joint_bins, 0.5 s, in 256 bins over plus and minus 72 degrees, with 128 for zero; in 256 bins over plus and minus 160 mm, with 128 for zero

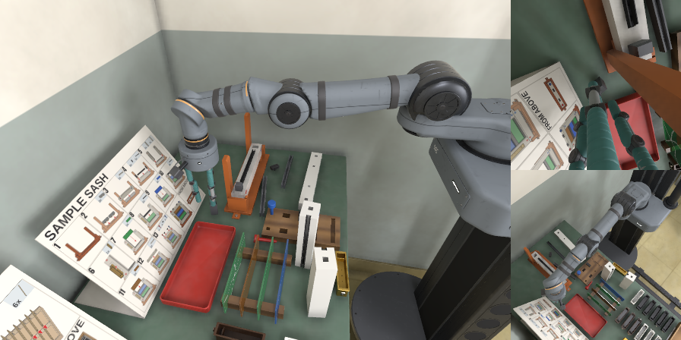R joints 3 -2 90 14 -27 90 45, 739 -9 838, 0 0 -100, -95 -31 0, 41. Torso joints 815. Base. Camera 478 600 1468, 14 -76 -64, -99 -15 -3

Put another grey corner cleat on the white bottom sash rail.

126 131 127 130 128 127 128 81 115 128 128 128
